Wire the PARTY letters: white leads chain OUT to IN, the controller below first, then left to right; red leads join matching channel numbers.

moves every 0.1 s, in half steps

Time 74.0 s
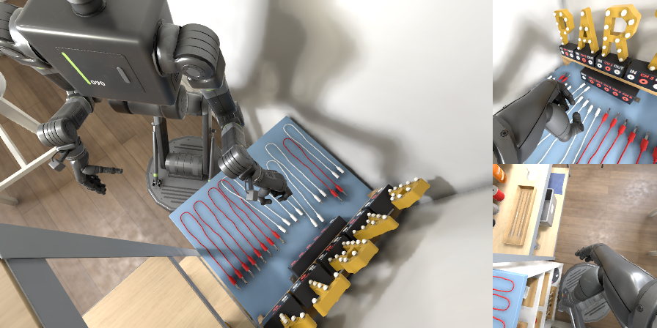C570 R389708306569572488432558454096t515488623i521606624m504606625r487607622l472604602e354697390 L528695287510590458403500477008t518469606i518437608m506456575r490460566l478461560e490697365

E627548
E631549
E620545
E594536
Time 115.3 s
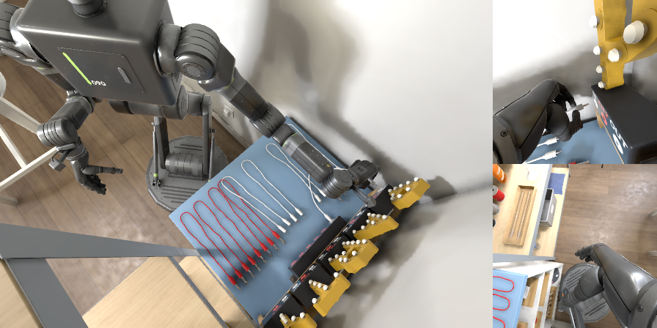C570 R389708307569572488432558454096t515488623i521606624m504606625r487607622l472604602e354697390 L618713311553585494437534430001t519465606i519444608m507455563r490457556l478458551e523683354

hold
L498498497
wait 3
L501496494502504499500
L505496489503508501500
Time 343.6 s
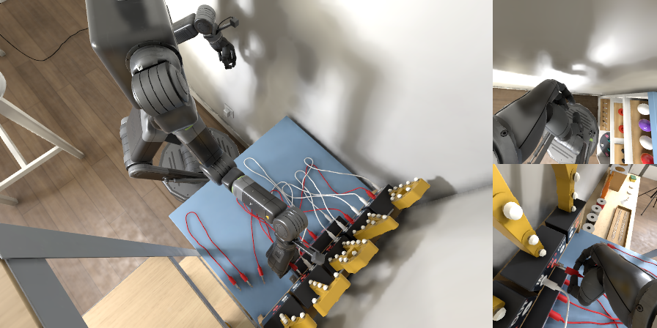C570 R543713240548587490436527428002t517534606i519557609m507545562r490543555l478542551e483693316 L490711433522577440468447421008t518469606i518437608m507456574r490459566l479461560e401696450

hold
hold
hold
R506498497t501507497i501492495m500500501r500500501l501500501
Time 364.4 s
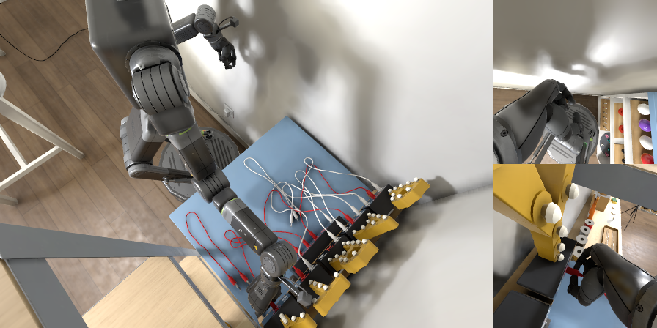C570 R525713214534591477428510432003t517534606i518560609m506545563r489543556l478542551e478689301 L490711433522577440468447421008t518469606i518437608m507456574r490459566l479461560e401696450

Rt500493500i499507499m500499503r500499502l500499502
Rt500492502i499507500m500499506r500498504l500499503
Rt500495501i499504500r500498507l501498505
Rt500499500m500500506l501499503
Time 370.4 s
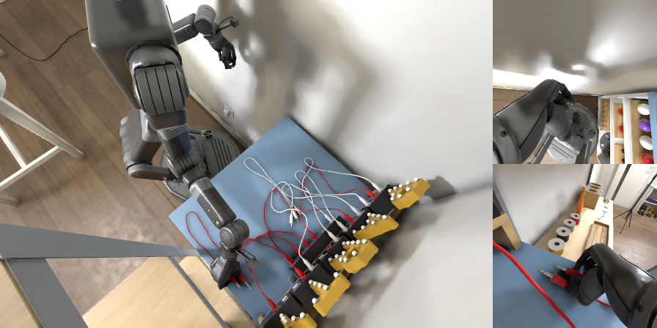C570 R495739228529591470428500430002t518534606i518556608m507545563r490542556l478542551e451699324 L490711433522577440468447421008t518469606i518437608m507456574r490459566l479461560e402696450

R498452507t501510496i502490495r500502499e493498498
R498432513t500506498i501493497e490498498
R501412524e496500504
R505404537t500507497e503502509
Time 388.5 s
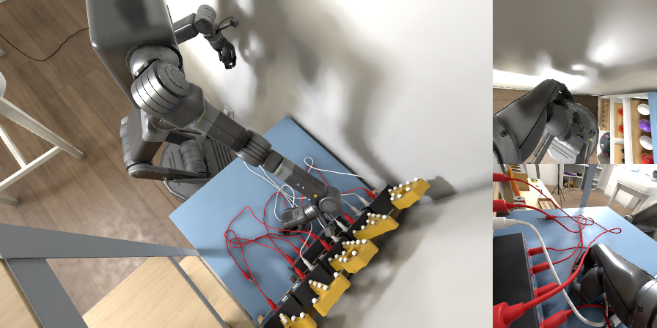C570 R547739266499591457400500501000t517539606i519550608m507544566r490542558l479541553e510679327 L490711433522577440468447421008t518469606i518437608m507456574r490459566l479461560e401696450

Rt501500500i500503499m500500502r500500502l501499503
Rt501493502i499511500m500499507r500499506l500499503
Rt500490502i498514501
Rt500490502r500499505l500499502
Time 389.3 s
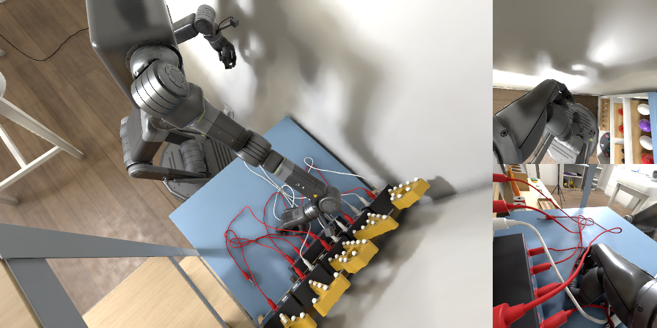C570 R547739266499591458400500501013t518526606i518565608m506543574r490540565l478539559e510679327 L490711433522577440468447421008t518469606i518437608m507456574r490459566l479461560e401696450

Rt499499500i500499500
R500498503t500506499i501495498m500500499r500500499l501500500
R501492507t500510497i501491496m500500497r500500497l501500497
R501490516t501512496i502490495
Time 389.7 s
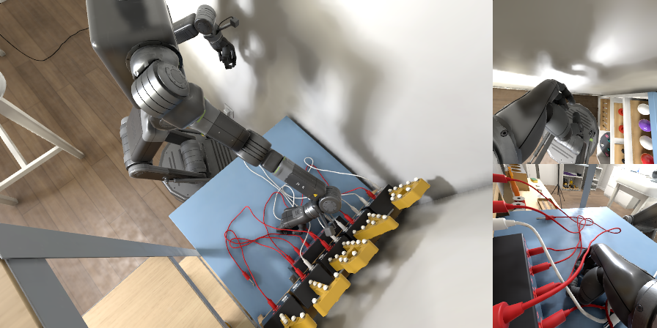C570 R547739266499591458400500501006t517531605i518561606m506543573r490540565l479539558e510679327 L490711433522577440468447421008t518469606i518437608m507456574r490459566l479461560e401696450

R502490526t501505498i501496499m500500497r500500497
R503494533t500495502i499507503m500500502r500500502l500500502
R503496533i498509504r500500502
R502498523m500500504
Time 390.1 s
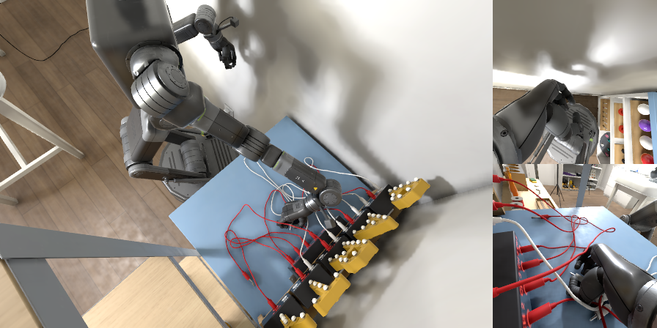C570 R548738272499591458400500501007t518531606i518563607m507543573r490540565l479539558e509680331 L490711433522577440468447421008t518469606i518437608m507456574r490459566l479461560e401696450

Rr500500502l500500502
R500498503
hold
Rt499499501
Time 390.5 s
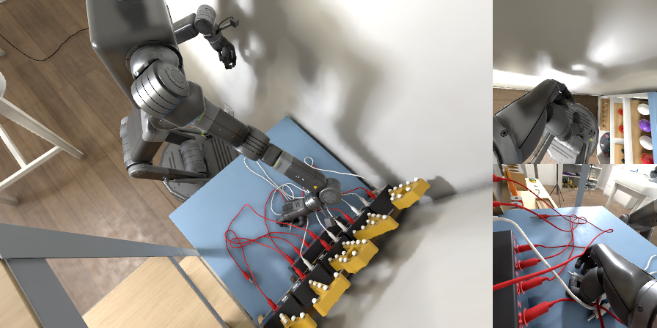C570 R548738273499591458400500501009t518530606i518565608m507543575r490540566l478539560e509680332 L490711433522577440468447421008t518469606i518437608m507456574r490459566l479461560e401696450

hold
R503498506
R502498514500502500500
R504500521500504500500t500499500
R505502526500504500500
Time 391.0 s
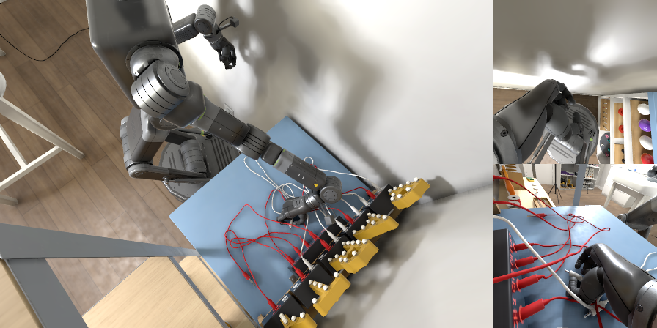C570 R548738275499591458400500503010t517529607i518565608m507543575r490540566l478539560e509680333 L490711433522577440468447421008t518469606i518437608m507456574r490459566l479461560e401696450

R505504523500504500500
R504506513
R501508504
Rt499500500
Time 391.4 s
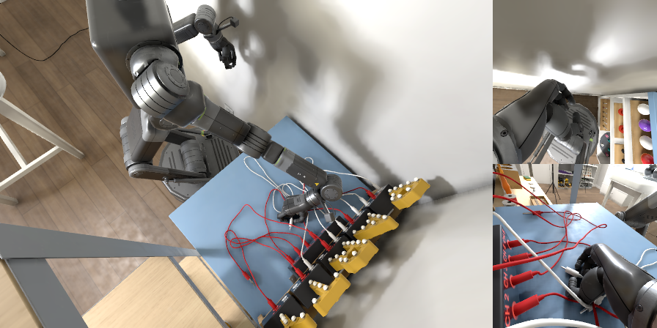C570 R549739277498591458400500505010t518529607i518565608m507543575r490540566l478539560e510679334 L490711433522577440468447421008t518469606i518437608m507456574r490459566l479461560e401696450

hold
Rt499500500
Rr500501500
Rt499502500i500498500
R500502500t499505500i500495500
R501502499
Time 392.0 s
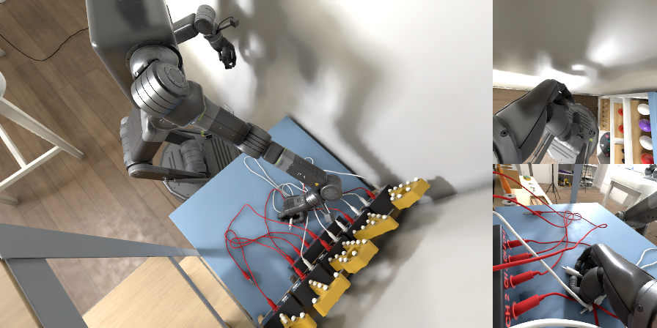C570 R549739277498591458400500505006t518532606i518562608m507543575r490541566l478539560e510679333 L490711433522577440468447421008t518469606i518437608m507456574r490459566l479461560e401696450

Ri501495500
R501502499i501495500
R500502500499500501500t500502500i501495500
Rt500499499i500499499
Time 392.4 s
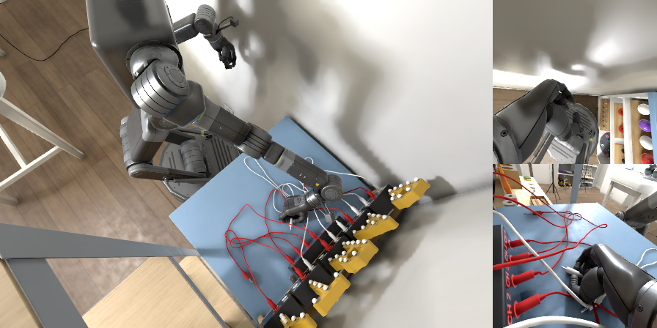C570 R549739277498591458400500505002t518534606i519558608m507543575r490541566l478539560e511679333 L490711433522577440468447421008t518469606i518437608m507456574r490459566l479461560e401696450

Rt501505498i501494497m500500498r500500498l501500498
Rt501510495i502490494m500500497r500500497
Rt501512495i502488494m500500497r500500497l501500497
Rt501512494m500500497r500500497
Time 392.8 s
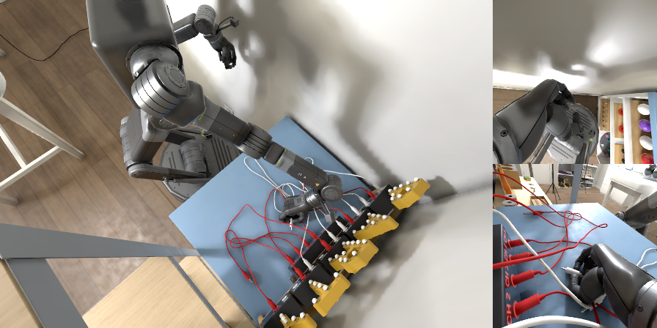C570 R549739277498591458400500505000t518535605i519556607m507543572r490541563l479539557e511679333 L490711433522577440468447421008t518469606i518437608m507456574r490459566l479461560e401696450

Rm500500497r500500497l501500497
Ri502489494m500500497r500500497
Rm500500497r500500497l500500498
R500496503500498500500m500500497r500500497l500500498
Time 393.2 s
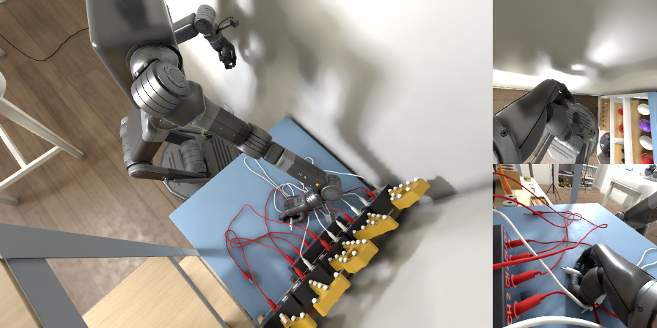C570 R549739277498591458400500505000t518535605i519556607m507543568r490540560l479539555e511679333 L490711433522577440468447421008t518469606i518437608m507456574r490459566l479461560e401696450

R500486506500496500500
R498472510499488499500t501510496i502490495m500500497r500501497l500501498
R495458515497480500500t500506498i501493497m500500497l500501498
R492452518497472500500t500505498
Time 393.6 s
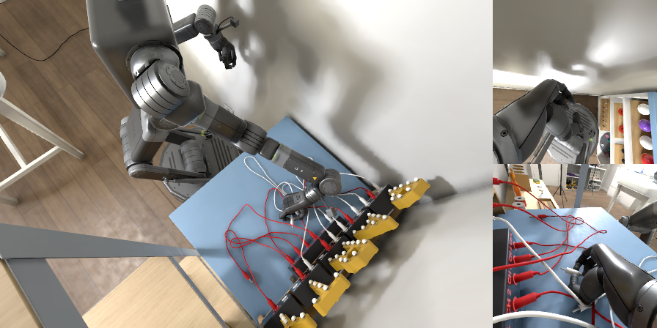C570 R549733279503590457400500494000t518535606i519557608m507543564r490541557l479540552e507681338 L490711433522577440468447421008t518469606i518437608m507456574r490459566l479461560e401696450

R494450520497466500500m500501498r500501499l500501499
R494450517497462500500t501507497i502491496
R497450511499460499500t501509496i502490495m500501499r499502499l500501499
R499448501500460497500t501510495i502489494m500501500e452526507
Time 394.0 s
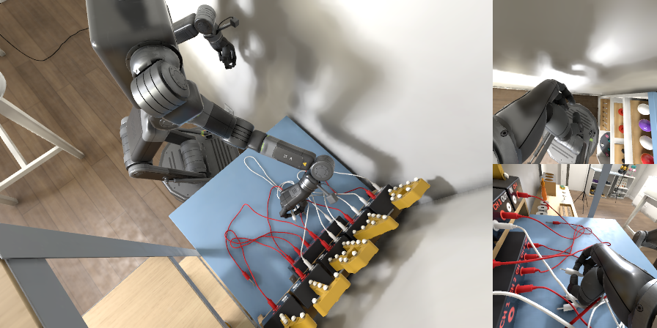C570 R548725281513590459404501472000t518535606i519556609m507544563r490542556l478541551e497687345 L490711433522577440468447421008t518469606i518437608m507456574r490459566l479461560e401696450

R500444494503462494500t501512494i502488492e456524492
R502444487504464493500t501508496i502492495
R505446479506464492500t501506498i502494497
R510454461507466490500i501493497
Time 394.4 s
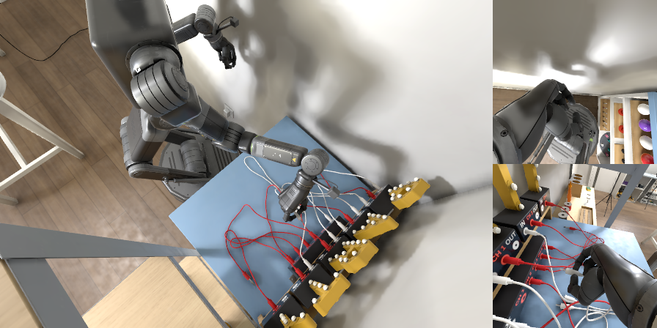C570 R549712279530590469417508445001t517535606i520556609m507545563r490543556l478542551e490691343 L490711433522577440468447421008t518469606i518437608m507456574r490459566l479461560e401696450

R514464437510470490500e497506448
R522478419512476489500i500493496e508500429
R525494413510484490500e516494430
R529510423507492493500e521488444
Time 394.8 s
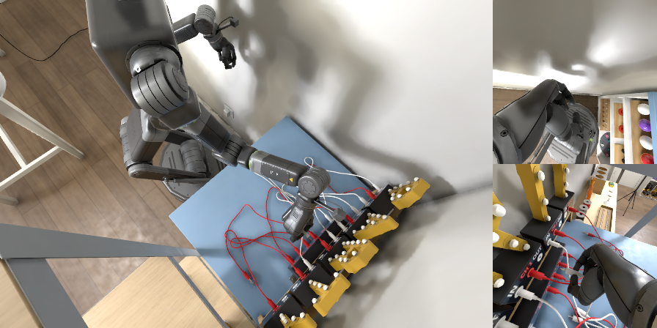C570 R554710263540590481427518434001t517535606i518556609m507545563r490543556l478542551e491691331 L490711433522577440468447421008t518469606i518437608m507456574r490459566l479461560e401696450

R530520439504498496500t501508496i502492495
R527520458t501509495i502491494
R518514478t501510495i502490494
R510506490t502511494i502489493
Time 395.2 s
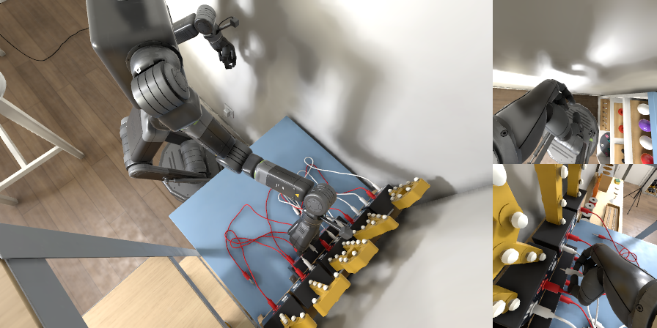C570 R558713255541590482428520434001t517535606i519556608m507545563r490543556l478542551e496689324 L490711433522577440468447421008t518469606i518437608m507456574r490459566l479461560e401696450

Rt501507497i501492496
Rt501506498i501494497
hold
Ri501493496
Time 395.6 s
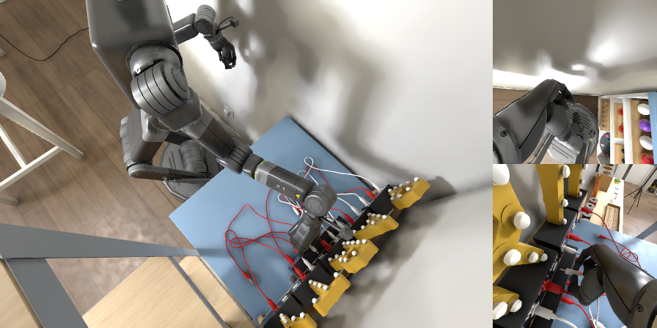C570 R559714254541589482428520434001t517535606i520556609m507545563r490543556l478542551e496688324 L490711433522577440468447421008t518469606i518437608m507456574r490459566l479461560e401696450

hold
R501496501501504501500
R506494500506512503500
R510492496507518504500
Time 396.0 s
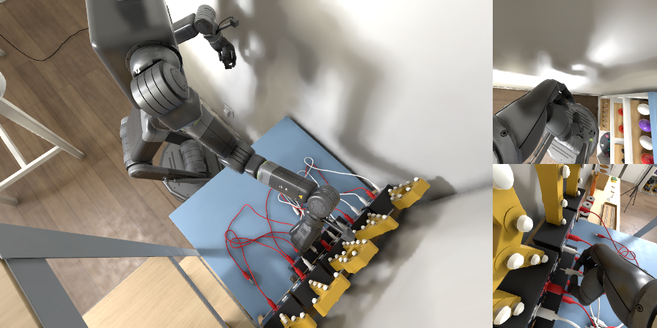C570 R559713254539590482424521438001t517535606i519556609m507545563r490543556l478542551e498687324 L490711433522577440468447421008t518469606i518437608m507456574r490459566l479461560e401696450

R511494495507516504500
R509496495504508504500
R507496496
R504496496
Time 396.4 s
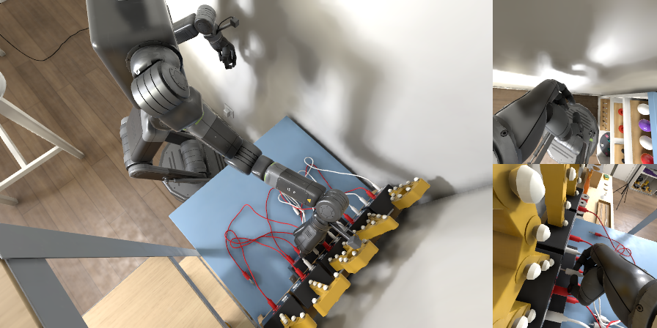C570 R561713253536592483420520443001t517535606i519556609m507545563r490543556l478542551e503684322 L490711433522577440468447421008t518469606i518437608m507456574r490459566l479461560e401696450

hold
R503498500t501507497
Rt502508496i502491495
Rt502510495i502490494
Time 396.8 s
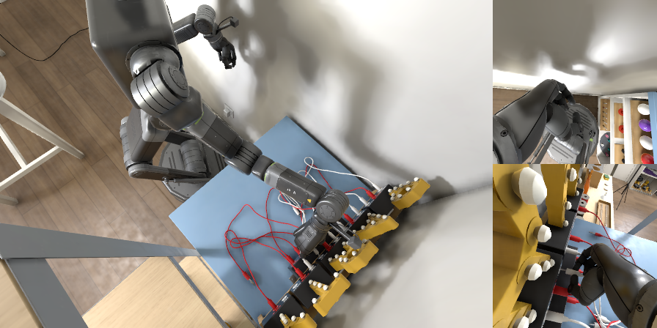C570 R561713252536592482420520443001t517535606i519556609m507545563r490543556l478542551e503683321 L490711433522577440468447421008t518469606i518437608m507456574r490459566l479461560e401696450

Rt502511495i502489493
R497498506t502512494i501487492
R494498511t502513494i501487492
R493498513t502512494
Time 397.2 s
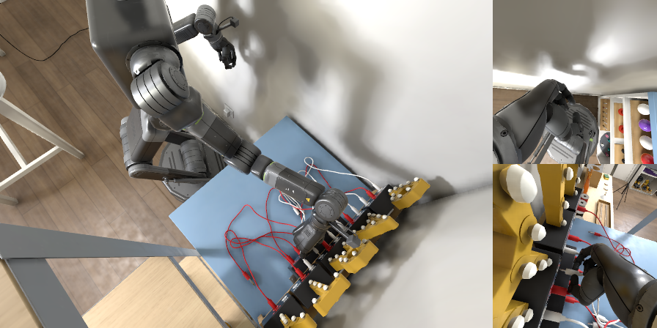C570 R560713253536592482420520443000t517535606i521555608m507545563r490543556l478542551e502684322 L490711433522577440468447421008t518469606i518437608m507456574r490459566l479461560e401696450

R496498507t502508496i499492495
R498498504500502500500t502506498i501494497
hold
hold
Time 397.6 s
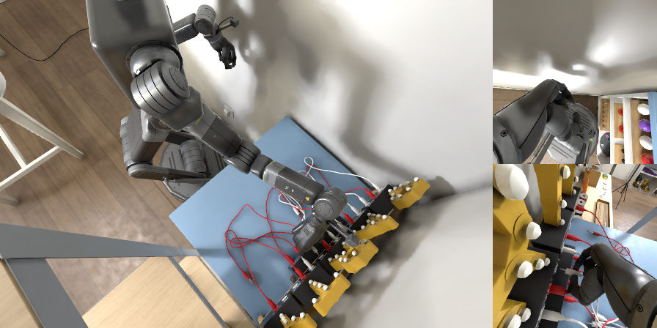C570 R560713254536592482420520444001t517535607i519556609m507545563r490543556l478542551e502684323 L490711433522577440468447421008t518469606i518437608m507456574r490459566l479461560e401696450

hold
R503500500501500499500
R504504499503500497500
R506502494
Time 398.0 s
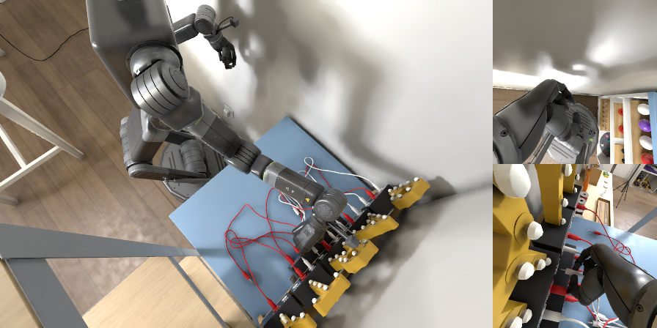C570 R560714253537592484420522444001t517535607i519556609m507545563r490543556l478542551e502684322 L490711433522577440468447421008t518469606i518437608m507456574r490459566l479461560e401696450

R506500494
R507498496500502500500
R506498497
R504496499500500500500t501507497i500492496
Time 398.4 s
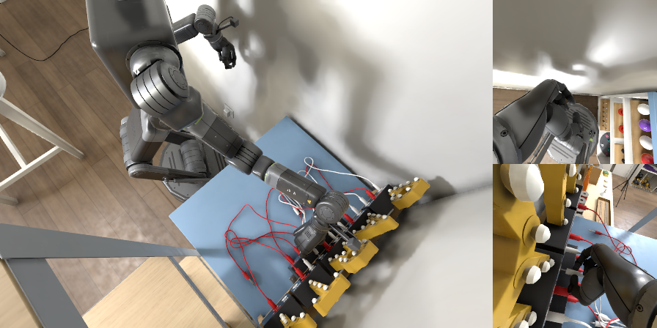C570 R561714253536592483419522445001t517535607i519556609m507545563r490543556l478542551e503683322 L490711433522577440468447421008t518469606i518437608m507456574r490459566l479461560e401696450

Rt502509496i501491495
Rt502510495i502490494
Rt502511494i502489493
Rt502512494i502488493
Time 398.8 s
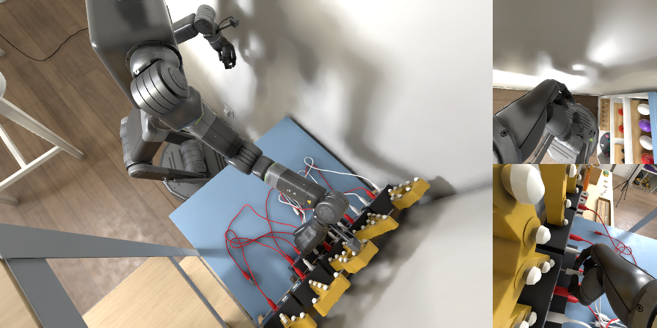C570 R561714252537592484420522445000t516535606i519556608m507545563r490543556l478542551e503683321 L490711433522577440468447421008t518469606i518437608m507456574r490459566l479461560e401696450

Rt502513494i501487492
R498500504i503487492
R493500510
R493500513t503512494i502488493
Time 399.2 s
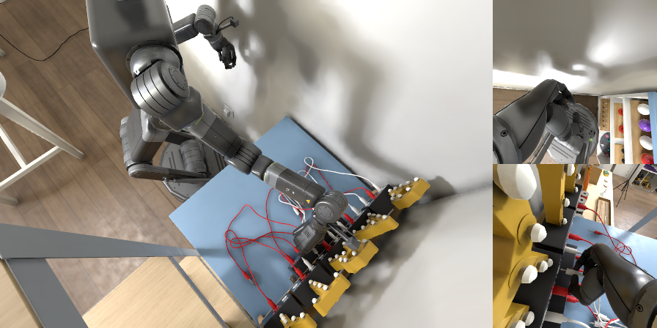C570 R561714253537592484420522445000t516535606i519556608m507545563r490543556l478542551e503684322 L490711433522577440468447421008t518469606i518437608m507456574r490459566l479461560e401696450

Rt502508496i502491495
Rt502506497i502493496
Ri501493496
hold
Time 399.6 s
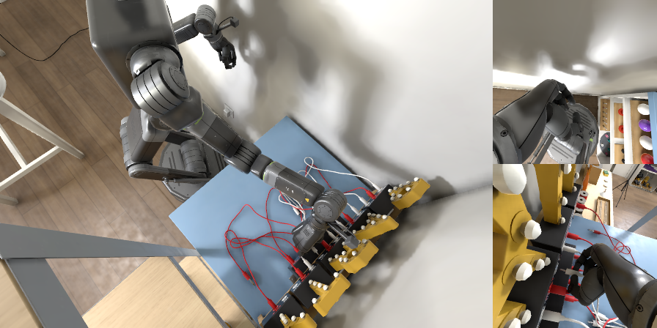C570 R560714254537592484420522445001t517535606i518556608m507545563r490543556l478542551e502684323 L490711433522577440468447421008t518469606i518437608m507456574r490459566l479461560e401696450

R500496500497500500500
R501492499493496498500
R501492499492494497500
R503494497493496498500
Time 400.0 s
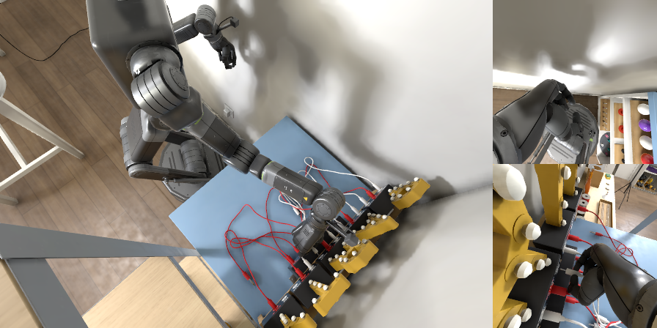C570 R560713253538590481421521442001t517535606i518556608m507545563r490543556l478542551e501685323 L490711433522577440468447421008t518469606i518437608m507456574r490459566l479461560e401696450

R506496497496498498500
R509496495
R507496496
hold
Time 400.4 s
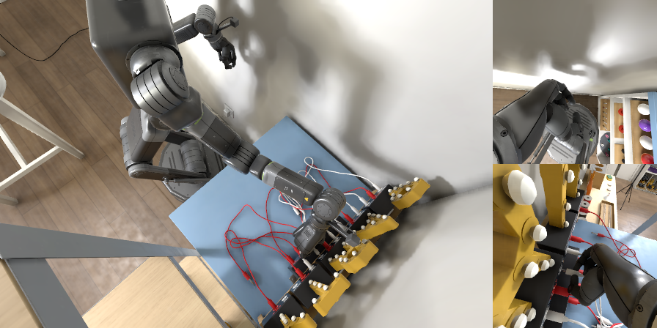C570 R561713252539590480422521441001t517535606i518556608m507545563r490543556l478542551e501685322 L490711433522577440468447421008t518469606i518437608m507456574r490459566l479461560e401696450

hold
hold
R503500497t502508497i502492496l500500501
R506500494t502513494i502488493m500500501r500500501
R510498490t503517490i504484489
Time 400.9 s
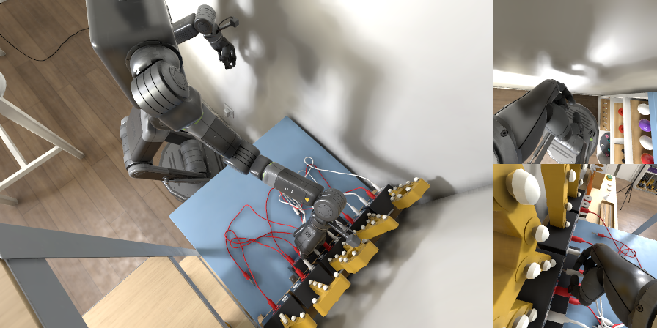C570 R562713251539590480422520441000t516535606i521556609m507545563r490543556l478542551e502684322 L490711433522577440468447421008t518469606i518437608m507456574r490459566l479461560e401696450

R514494489t504520488i503481486
R517496492t505523486i502478483m500500499r500500499
R516498493t507525483i505477482
R516500493t508527480i507475479
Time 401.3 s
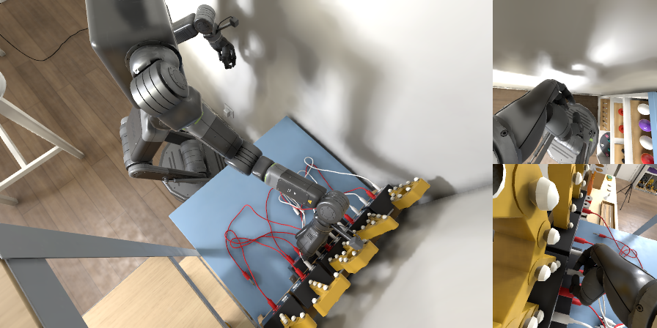C570 R563713250538590480421520441000t514536606i519556608m507545563r490543556l478542551e503683321 L490711433522577440468447421008t518469606i518437608m507456574r490459566l479461560e401696450

R514502492t508529478i507473476l501500499
R514500489
R513498488
R513498488
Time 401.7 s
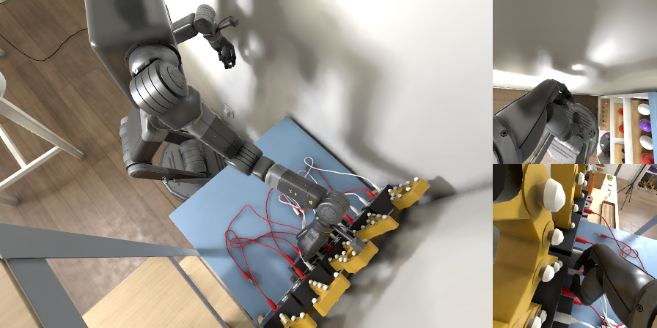C570 R564713249539590480422521441000t514538605i518557608m507545563r490543556l478542551e504682320 L490711433522577440468447421008t518469606i518437608m507456574r490459566l479461560e402696450

hold
hold
R501498501
R497500506
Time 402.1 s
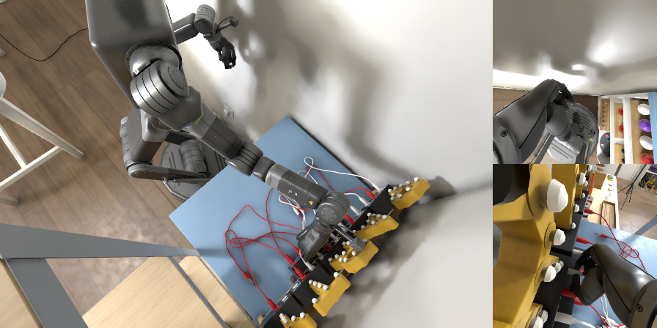C570 R564713250539590480422521441000t514537606i519557608m507545563r490543556l478542551e504683320 L490711433522577440468447421008t518469606i518437608m507456574r490459566l479461560e401696450

R496500507
hold
Rt508526480i507473478
Rt508528477i507472476
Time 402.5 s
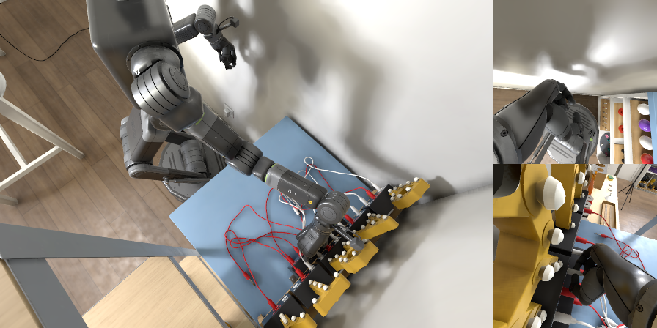C570 R564713250539590480422521441000t515537606i519556608m507545563r490543556l478542551e503683321 L490711433522577440468447421008t518469606i518437608m507456574r490459566l479461560e401696450

hold
Rt504516490i503483490
Rt499500500i500499500
Rt500499500i500501500
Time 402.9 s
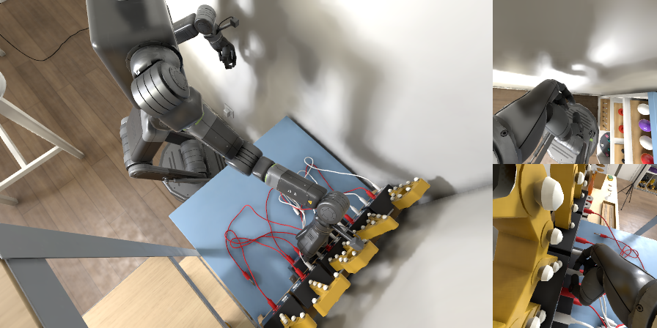C570 R564713250539590480422521441000t515536607i519557609m507545563r490543556l478542551e503683321 L490711433522577440468447421008t518469606i518437608m507456574r490459566l479461560e401696450

Rt500499500i500502500
Rt500499499i500502499
Rt499498499i499502499
Rt500492501i498507499m500499504r500499504l500499503
Rt501492500i498508499m500498507
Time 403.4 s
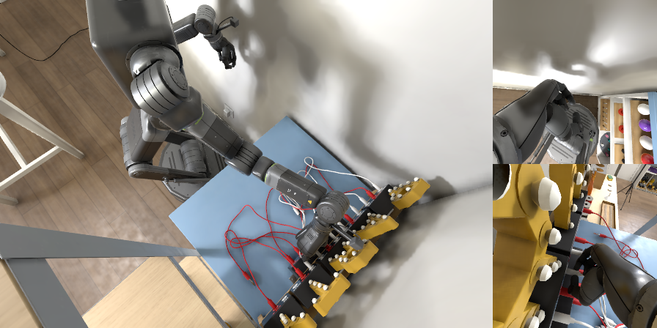C570 R563713250539590480422520441003t516534606i518559608m507545563r490543556l478542551e503683321 L490711433522577440468447421008t518469606i518437608m507456574r490459566l479461560e401696450

Rt502493501i499508500m500499508r500498507l501498506
Rt502496500i499507500m500500506l501499503
Ri499505501m500500505r500500504l500500502
Rr500500502l500500502
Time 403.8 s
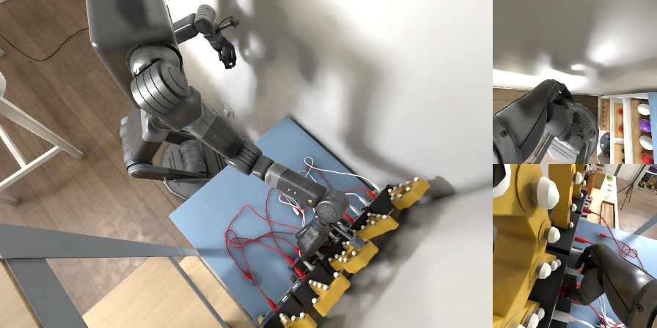C570 R563713251539590480422521441012t518527606i518565606m507544572r490540563l479540556e503683321 L490711433522577440468447421008t518469606i518437608m507456574r490459566l479461560e401696450

R499496499r500500502
R496490501t499500501i499503502
R487480507499498501500t499501501r500500502l500500502
R474472516497494503500t499503500i499501501
